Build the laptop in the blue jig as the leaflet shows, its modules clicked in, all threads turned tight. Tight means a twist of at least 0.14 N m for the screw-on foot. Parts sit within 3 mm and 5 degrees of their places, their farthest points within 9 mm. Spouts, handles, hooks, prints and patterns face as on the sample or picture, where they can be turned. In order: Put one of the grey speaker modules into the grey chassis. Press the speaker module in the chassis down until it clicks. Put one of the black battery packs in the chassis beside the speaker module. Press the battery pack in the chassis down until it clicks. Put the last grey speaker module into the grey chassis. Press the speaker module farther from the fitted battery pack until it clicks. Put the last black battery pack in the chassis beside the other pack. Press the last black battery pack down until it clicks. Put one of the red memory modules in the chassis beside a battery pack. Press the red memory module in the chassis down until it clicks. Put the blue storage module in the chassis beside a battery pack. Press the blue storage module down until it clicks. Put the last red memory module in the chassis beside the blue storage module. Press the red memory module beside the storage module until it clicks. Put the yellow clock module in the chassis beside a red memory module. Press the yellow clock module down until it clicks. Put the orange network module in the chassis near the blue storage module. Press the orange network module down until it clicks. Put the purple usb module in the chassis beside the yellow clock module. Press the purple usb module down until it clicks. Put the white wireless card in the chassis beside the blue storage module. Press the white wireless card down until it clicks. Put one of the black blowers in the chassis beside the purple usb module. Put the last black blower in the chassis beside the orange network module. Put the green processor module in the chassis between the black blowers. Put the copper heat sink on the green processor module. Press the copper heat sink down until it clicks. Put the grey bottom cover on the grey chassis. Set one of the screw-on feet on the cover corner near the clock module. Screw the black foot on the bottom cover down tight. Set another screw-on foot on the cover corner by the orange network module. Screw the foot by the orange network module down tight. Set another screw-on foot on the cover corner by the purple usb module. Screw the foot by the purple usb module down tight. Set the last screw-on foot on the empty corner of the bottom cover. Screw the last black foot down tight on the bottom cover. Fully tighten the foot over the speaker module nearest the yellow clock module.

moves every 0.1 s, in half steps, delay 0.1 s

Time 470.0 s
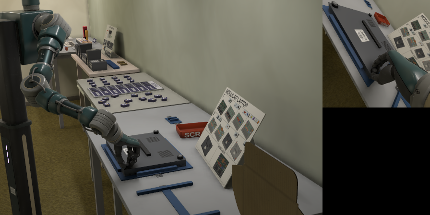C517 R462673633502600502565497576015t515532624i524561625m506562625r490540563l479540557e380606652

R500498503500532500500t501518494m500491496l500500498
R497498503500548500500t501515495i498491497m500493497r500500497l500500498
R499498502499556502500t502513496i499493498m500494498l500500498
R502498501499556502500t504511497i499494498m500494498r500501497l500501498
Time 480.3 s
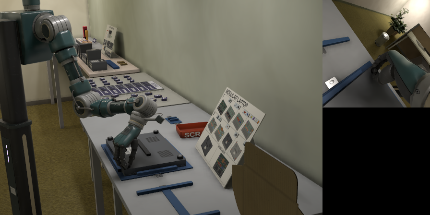C517 R463672631498600497425497434015t510532623i524561625m506563625r490542556l479541551e417635703

R497500503500516500500t509513496i498493498l500501500
R497500503500514500500t510514496m500491496e527490501
R499500504500516500500
R499500504500516500500e533486506
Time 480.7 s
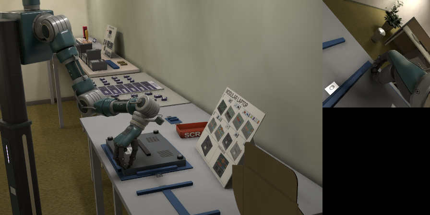C517 R463672631498600498418497442015t512532623i525562625m507563625r490543556l478542551e421633704

R499500504502516501500
R499498502500494500500e495502493
Rt510514496i497491497
hold
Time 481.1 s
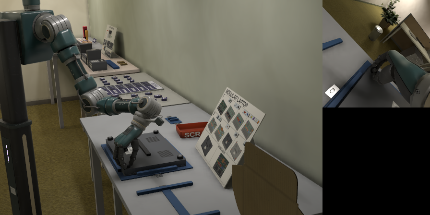C517 R462672632497600498418496443015t513532624i524562625m507562625r490543556l478542551e421634704

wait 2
Rt505507498i499495498m499495498
R499496502t499500500i501500500m500499500e513494506
R499494502t500499500i500501500m500501500e517494511
R500492503t500499500i500502500m501502500e518494512
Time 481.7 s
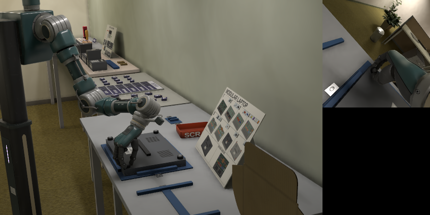C517 R462672631498600498418497442017t512531624i524563625m507563625r490543556l478542551e423633706

R500492503t501498500i499502500m500502500e517494508
R499492502t501497500i500502500m500502500e517494508
R497490500t501495500i500505500m500504499r500499504l500498502e515494507
R499486502500498500500i500504500m500504500l501497503e512496510
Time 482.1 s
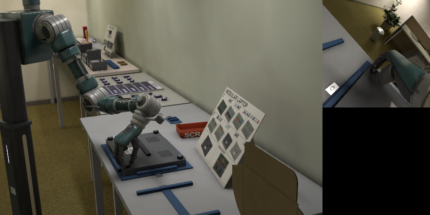C517 R463670631498600498418497443023t513528624i524566626m507566626r490543556l478542551e425633708

R500478510500484500500t501497500r500498507l501498506
R498474519500468500500m499501500l500499504
R496478525498452499500r500501503l500500503
R497486523500444497500r500500502l500500502
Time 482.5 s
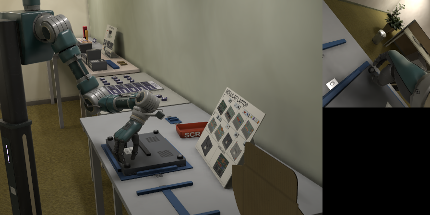C517 R463666634498600497427497431030t514525624i524570626m507570625r490541563l478539557e421635712

R498492524501442498500t501499501r500500502
R498494524501442498500l500500502
R498496524501442498500e426518499
R498496524501440498500r500499501e420516487
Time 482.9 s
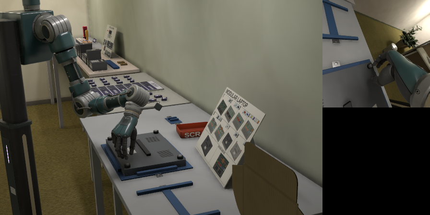C517 R463665639500600497461497408031t515524625i524570626m506570625r490541565l478539559e407640715

R498496524500440500500e423512487
R497498526501442498500e429510492
R497498526501442498500
R498498524501442498500
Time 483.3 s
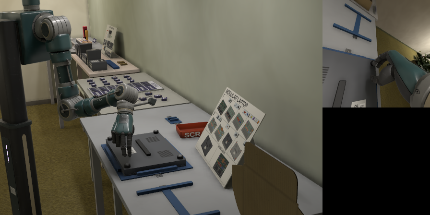C517 R463664644501600497501497400031t515524625i524570626m506570625r490540566l478539559e392642713

R500498526501440498500
R501498524501442498500
R498498524501442498500
R498498524501442498500
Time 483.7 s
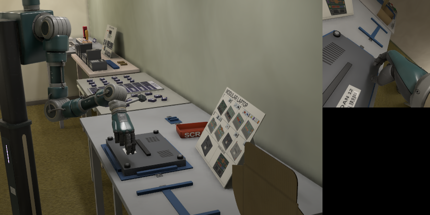C517 R463664649501600498541497409031t515524625i524570626m506570625r490540566l478539559e379642709

R498498524501440498500
R501498524500440500500e445478448
R500498526500442500500e448474443
R500498526501442498500
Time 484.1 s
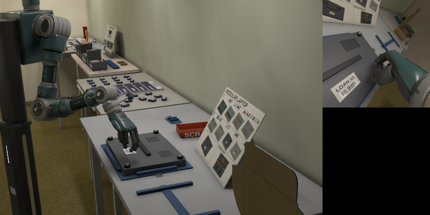C517 R464664654502600498575498434031t515524625i524570626m506570625r490540566l478539559e368637700

R500498526501442498500
R498498524501442498500
R498498524501440498500
R497498526502440501500e485470449
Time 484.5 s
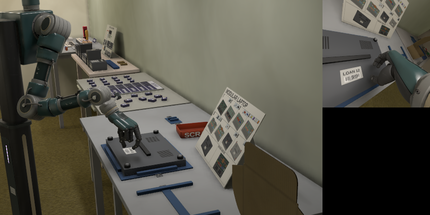C517 R463664660502600499595498469031t515524625i524570626m506570625r490540566l478539559e360631688

R497498526502442501500e494472454
R499498527501442498500e498470452
R497498526501440498500e498466445
R497498526500440500500
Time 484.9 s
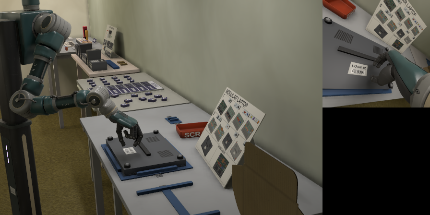C517 R463664665502600500599498510031t515524625i524570626m506570625r490540566l478539559e358624678

R496498527500440500500
R496498527500442500500
R494498526500442500500
R493498528500440500500
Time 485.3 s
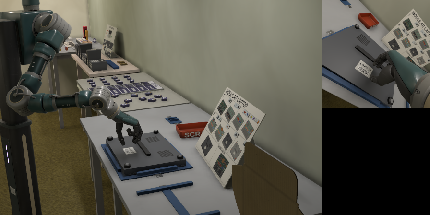C517 R461664670501600500587499550031t515524625i524570626m506570625r490540566l478539559e361618669

R493500528500440500500
R493500528500440500500
R493498528500440500500
R491498527499442502500
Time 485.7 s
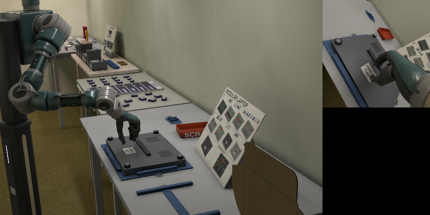C517 R460664675501600500559499581031t515524625i524570626m506570625r490540566l478539559e367614662

R490500525499442502500
R489500527500442500500
R486498530500440500500
R482498535500444500500
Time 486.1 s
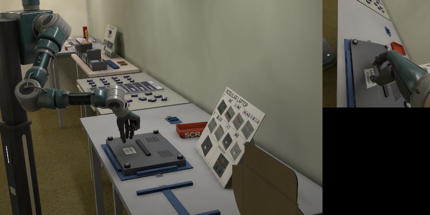C517 R458664679501600500522500598031t515524625i524570626m506570625r490540566l478539559e375611657

R471498549500460500500
R454500566500480500500
R436500582
R428502589
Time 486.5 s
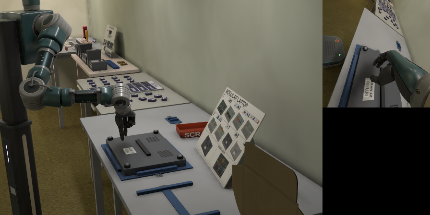C517 R450664690501600500497500600031t515524625i524570626m506570625r490540566l478539559e372610657

R433508582e446514529
R446516567e457514527
R468520543e475512521
R481520523e489508514
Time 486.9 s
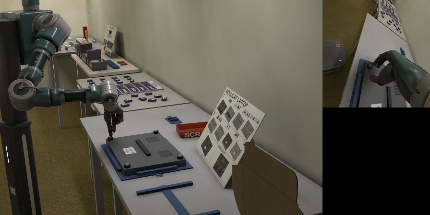C517 R438666704501600500498500600031t515524625i524570626m506570625r490540566l478539559e362613662

R492514509
hold
hold
hold
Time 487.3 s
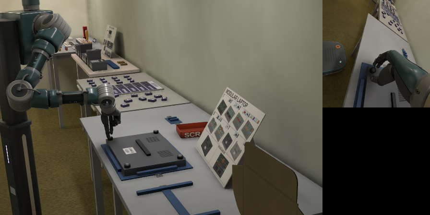C517 R436668706501600500498500600031t515524625i524570626m506570625r490540566l478539559e361613663

hold
hold
R503500503
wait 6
R501506508502500501500
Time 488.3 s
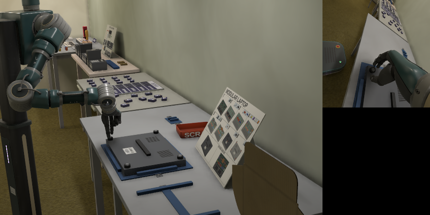C517 R437668706501600500498500600031t515524625i524570626m506570625r490540566l478539559e362613663

R503512513504500501500t500502500i500498500m500498501
R503516513t500506499m500499500l501500500
R501518508t500504500i500497500m500498500
R499516504t500506500i500494500m500494500
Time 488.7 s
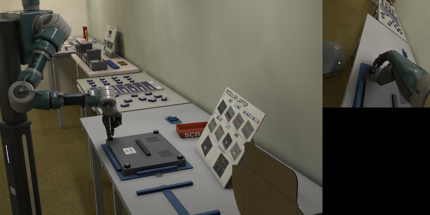C517 R437671708500600502498498600025t515528624i524568626m506568625r490540566l479539559e362615664

R499512504t500504500m500495500
R500506503t500504500i500495500m500495500
R500504503t501507498i499497499m500498499
Rt501516495i499494498m500495497r500500497l500500498
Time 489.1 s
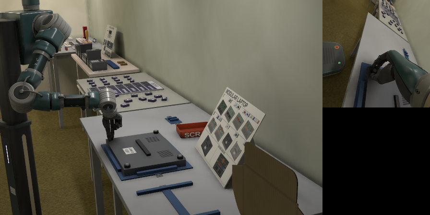C517 R437673708500600502498498600018t515530625i524563626m506563625r490540566l479539559e362615665

Rt502520493i498492497m500493496
Rt502518494i499492497r500500497l501500497
Rt502519493i499491497m500492497r500500497
Rt502521492i499490496r500500497l501501498
Rr500500497l500500498
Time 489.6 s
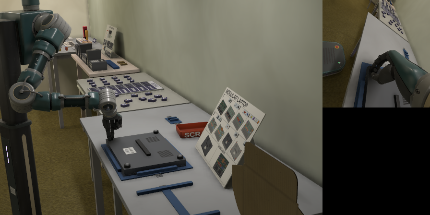C517 R437673708500600502498498600015t515532624i524562625m506563624r491540561l479540555e362615665

Rr500500497l500500498
R499500504500508500500t502523491i498490496m499491496l500500498
R499500504500526500500r500501497l500501498
R499500504500540500500l500501498
R499500504501546498500t504523491
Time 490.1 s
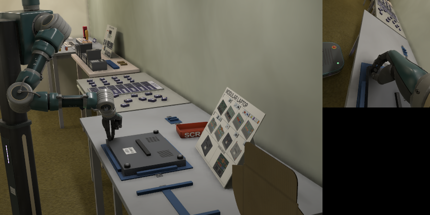C517 R437673708500600502512498599015t513533624i524562624m506563624r491541558l479540552e358616668

R499500504501546498500m500490496r499501499l500501499
R499500504500546500500
R499500504500546500500t509523491r499501499l500501499
R500500503500546500500e458500536
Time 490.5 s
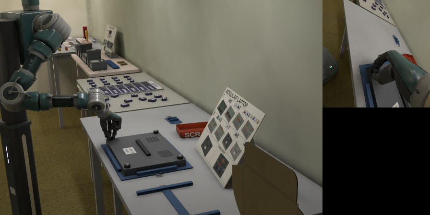C517 R437673708501600502542497591014t510533623i524561624m506564625r490541557l478541551e348617675

R500500503500548500500e463486517
R500500503500548500500t512522492i497492498m499488495r500502499e468474502
R500500503498540499500e474476497
R502500501498528499500t514521493e482486501
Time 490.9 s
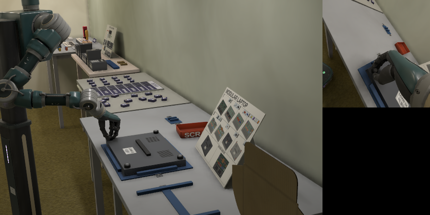C517 R437673708502600502567497574014t511533623i524562625m505564625r490543556l478542551e341613677

R500500503500520500500t512520493m500489496e489492501
R500500503500516500500t511519493m500490496e492494504
R500500503500516500500t511518493m500491496e492496504
R500500503500516500500t511518494i498491497e491496505
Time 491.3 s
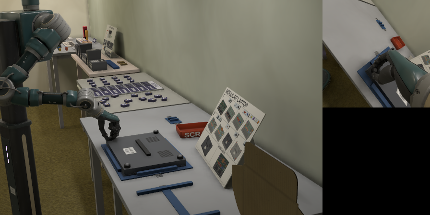C517 R437673708502600502576497565015t512533623i524562625m505563625r490543556l478542551e339612678

R500502503500522500500t511517494i498492497e487496510
R500502503498534499500t510519493i498491497e482496519
R500500503498534499500e481500521
Rt506521492m500490495
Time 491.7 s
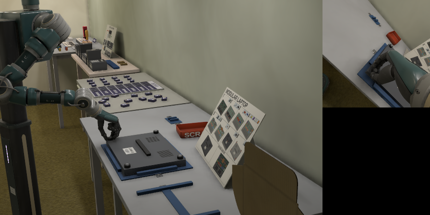C517 R437673709503600501587497550012t520534623i523560624m505564625r490543556l478542551e336611680

R501500498t501521492i498492497m500488495
Rt498519492m500487494
Rt497518493
Rt496518493m500488495
Rt497512496i499495499m500491497
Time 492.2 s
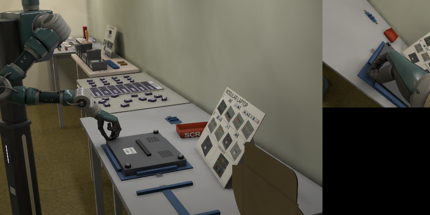C517 R437673709503600501588497548010t522536623i523558624m505563624r490543556l478542551e336611681

R501498498t500504499i500499500m500497499e503496493
R501496498t501500500i500501500m500501500e505490484
R500496500t501499500i500501500e506488479
R502494501t500499499i500502499m500502499e508488478
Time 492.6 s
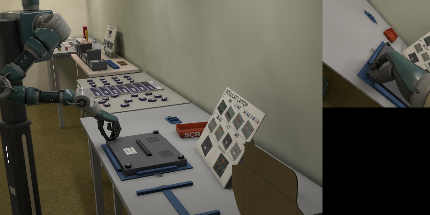C517 R437673708503600501588497548013t522535623i523560624m505565625r490543556l478542551e336610679

R502492501t500498500i500502500e508488478
Rt500496500i500504500m500504500e506488479
Rm500502500
Rt498495500i500503500r500499502l500499501
